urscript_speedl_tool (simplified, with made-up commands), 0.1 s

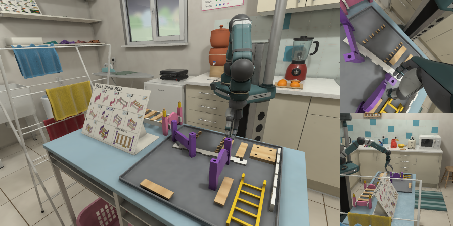R 207 327 579, -33 80 -50, 44 60 67, 42, tips 15 18 124, 21 75 125, 4 76 126. Base. Camera 462, -2 37 93, 100 4 0

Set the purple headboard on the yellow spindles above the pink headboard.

speedl(in_tool([0.002, 0.054, 0.072, 0.00, 0.00, 0.00]), a=5)
rq_move(143)
set_thumb([0.000, 0.000, 0.000])
set_index([0.000, 0.000, 0.000])
set_middle([0.000, 0.000, 0.000])
set_base([0.000, 0.000, 0.00])
